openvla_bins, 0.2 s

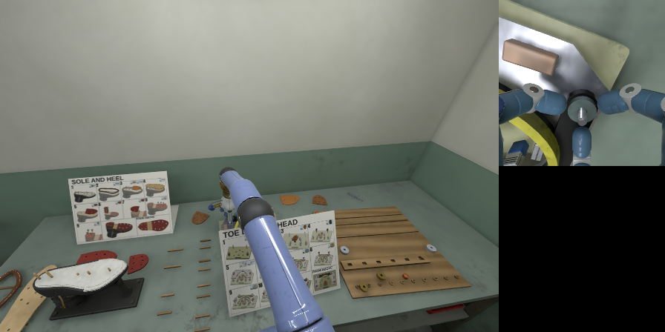R -87 249 958, 0 83 55, -2 -55 83, 32, tips 0 -24 132, 21 12 132, -21 12 132. Base. Camera 807, 0 -83 -56

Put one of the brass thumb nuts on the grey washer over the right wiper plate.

128 121 123 128 128 128 58 128 128 128 128 128 128 128 128 128 128 128 128
